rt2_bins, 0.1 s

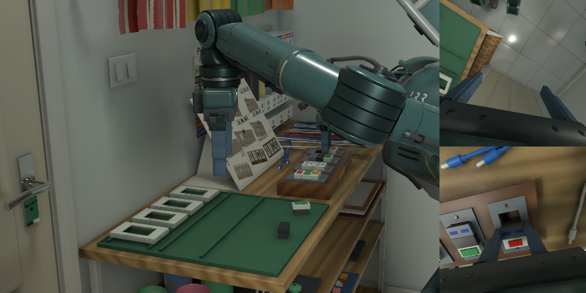R 214 -757 881, -1 1 -100, -26 -97 0, 43. L 462 207 1122, 0 0 -100, 0 100 0, 110. Base. Camera 373 1166 1396, 9 -96 -26, -100 -9 -3

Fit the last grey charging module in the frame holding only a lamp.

0 128 128 128 128 128 128 179 128 128 128 128 128 128 0 128 128 128
